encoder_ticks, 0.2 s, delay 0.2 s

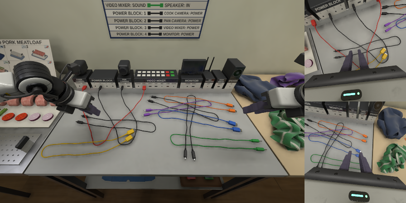R joints 25 72 -9 129 -113 91 40, 450 -360 169, 50 0 -87, -1 -100 0, 30. L joints 83 66 -85 121 -109 74 46, 480 259 107, 38 -8 -92, -20 -98 1, 22. Torso joints 393. Base. Head 1 45. Camera 151 2 505, 71 1 -71, 2 -100 0
2328,2871,1948,3517,765,3078,2502,30,2994,2796,1085,3428,806,2891,2576,22,393,0,0,2048,2062,2559

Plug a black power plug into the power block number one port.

2330,2870,1946,3518,764,3080,2503,30,2990,2812,1087,3416,815,2883,2548,22,393,0,0,2048,2062,2559
